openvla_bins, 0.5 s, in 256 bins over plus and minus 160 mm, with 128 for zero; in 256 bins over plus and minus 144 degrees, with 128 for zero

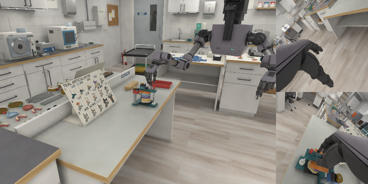R 109 -74 1431, 0 96 27, -63 20 -75, 25, tips 15 26 124, 22 66 125, 5 67 125, -11 40 66, -27 37 59. L 792 0 1177, -1 93 37, 76 -24 61, 96, tips 15 10 124, 26 -103 125, 5 -104 125, -11 -40 66, -27 -37 59. Base. Camera 650, 0 -93 -37

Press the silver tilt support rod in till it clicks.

130 133 131 128 128 127 69 128 128 128 128 129 129 128 128 128 128 128 128 128 128 128 128 128 128 128 128 128 255 128 128 128 128 128 128 128 128 128 128 128 128 128 128 128 128 128 128
